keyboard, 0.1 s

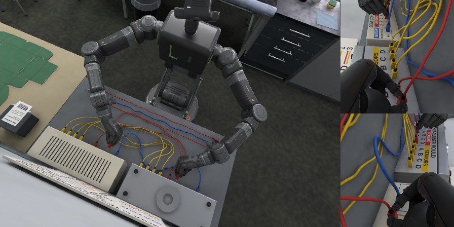R -186 890 234, -28 72 -64, 90 -3 -43, 1, tips 15 35 124, 16 58 126, 7 45 63, -10 42 56, -22 42 51. L 146 894 95, -34 71 -62, 93 16 -32, 2, tips 15 -35 124, 16 -58 126, 6 -45 63, -10 -42 56, -22 -42 51. Base. Camera 951, 11 90 41, 99 -12 0

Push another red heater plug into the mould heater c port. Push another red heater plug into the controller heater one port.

R> a1 s3 x1 thumb 0 -1 0 ring 0 1 -1 L> a1 s3 x2 thumb 1 2 0 index 0 -2 1
